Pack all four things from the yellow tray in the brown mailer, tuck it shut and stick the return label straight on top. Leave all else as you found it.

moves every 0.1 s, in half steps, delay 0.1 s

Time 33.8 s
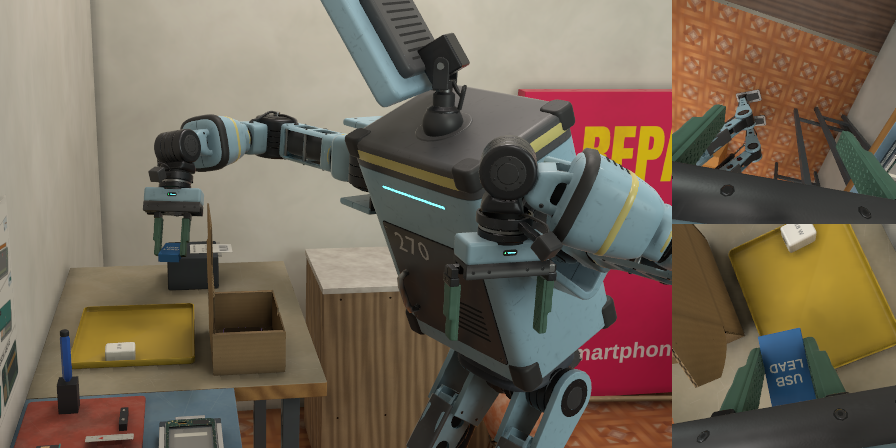C516 R423638669500589455400499499039e467596758 L554613519500600500403500476110e625588513

R574426503500488498500
R584440487500486498500
R587452467500486498500
R584470445500488500500
R579486429500490500500
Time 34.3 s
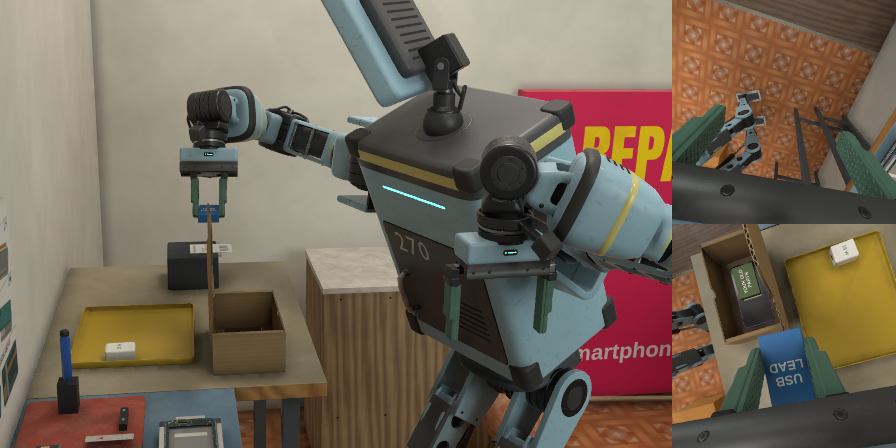C516 R443619668505589455401499488039e470595760 L554613520500600500403500476110e625588513

R571502419500492498500e450482456 Le500500502
R563514415e444480446
R551530414e442484438
R541548416e443490430
R525564421e451496432
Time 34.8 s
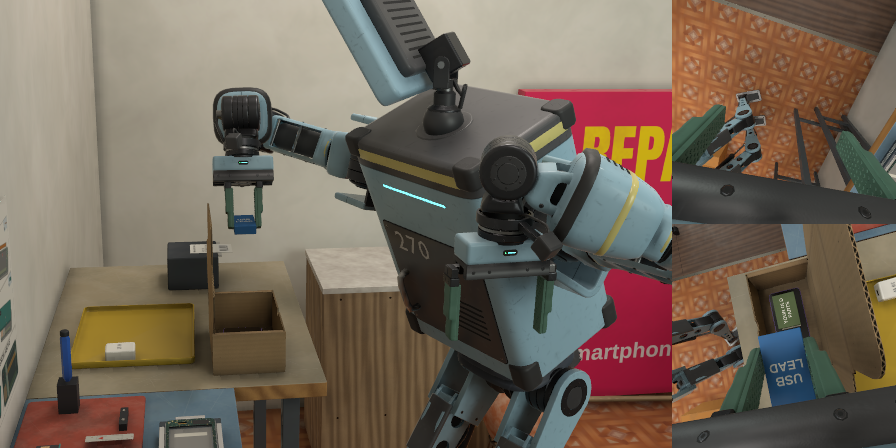C516 R462621647508589456402500482039e456590747 L554613519500600500403500476110e625588513

R511576428e455512436
R501584434e461522435 Le502496502
R496590442e468532443
R492574456e478524459
R495562472500500502500
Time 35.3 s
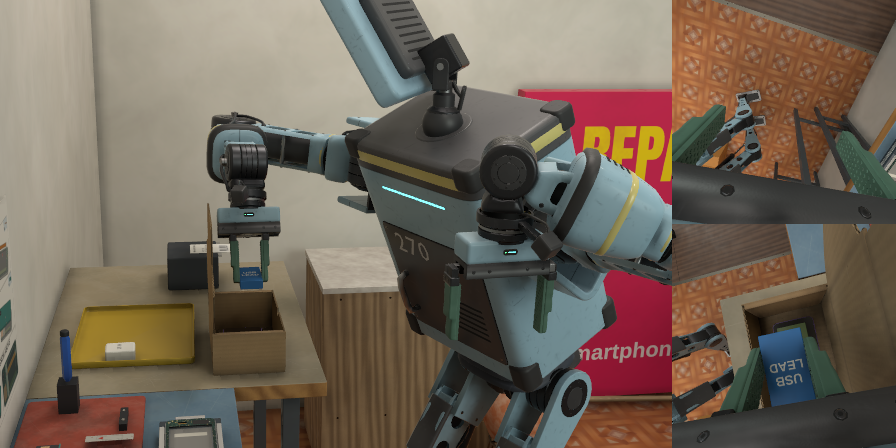C516 R465641628508589455402500482039e445593729 L554613519500600500403500476110e625588513

R497532486
R500510496
hold
hold
R500528502
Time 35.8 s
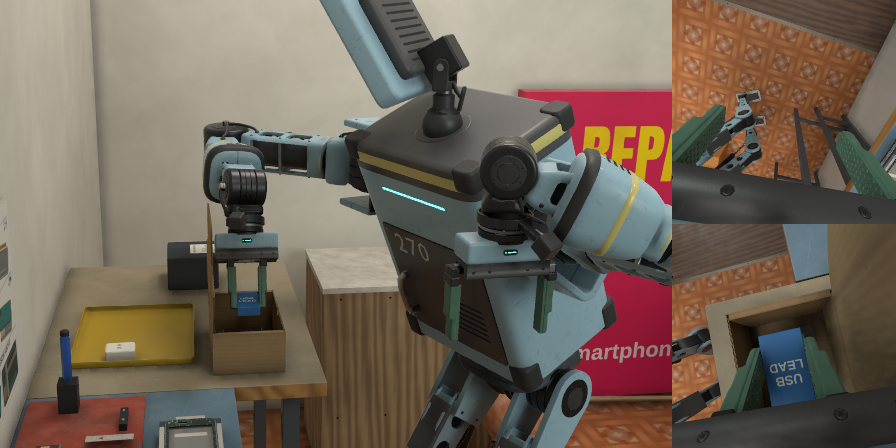C516 R465649624508589455402499482039e443596724 L554613519500600500403500476110e625589513

R500554504500502498500
R500562502
R500558502500500500500
R500548500
R500534500
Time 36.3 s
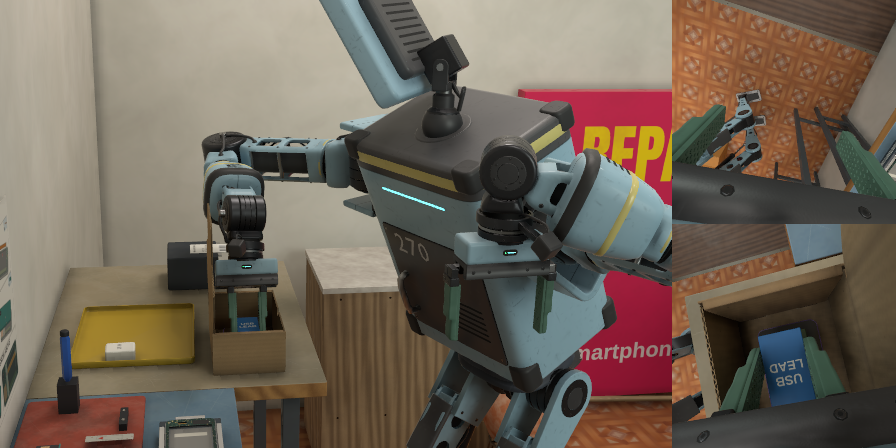C516 R465663624508589455402500482039e443602724 L554613519500600500403500476110e625589513

R500520500
R500508500500500500510
R500502500500500500508
hold
hold
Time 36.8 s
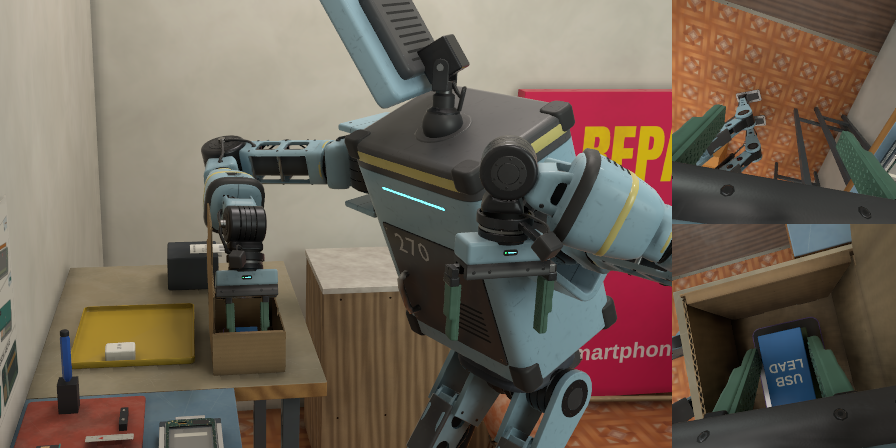C516 R465667624508589455402500482047e443605724 L554613519500600500403500476110e625589513

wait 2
R500468500
R500432500e500464504
R506410502502500500500
R514400503506500500500
R520398505508498502500
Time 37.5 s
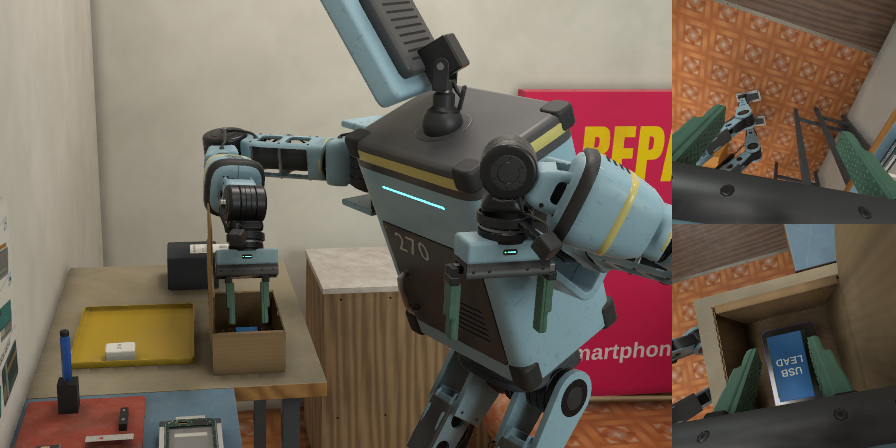C516 R465654625508589455402500483047e443599724 L554613519500600500403500476110e625588513

R518396505510498502500
R516394507510500502500e499438480
R510394506510500502525
R494396502512498502500
R476402501512498502500
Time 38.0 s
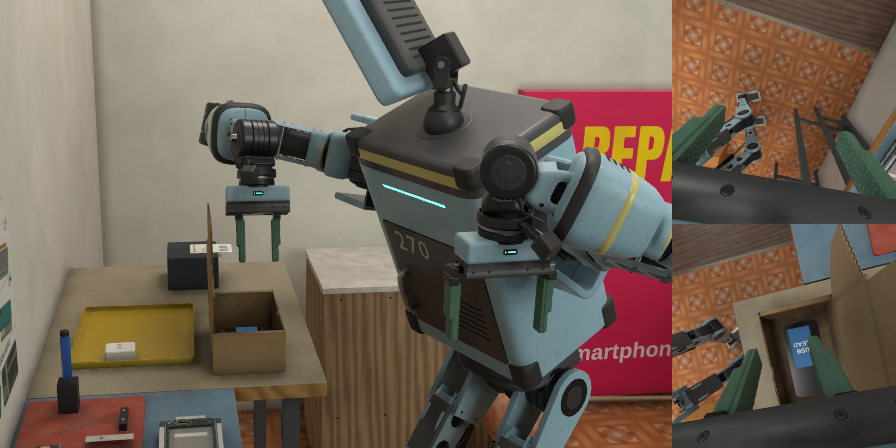C516 R470625626506593463402499482053e443584720 L554613519500600500403500476110e625588514

R450412496510498502500
R430428493512498502500e501468476
R412452491512498502500e499478474
R402472490512500504500e497486470
R397498488510500504500
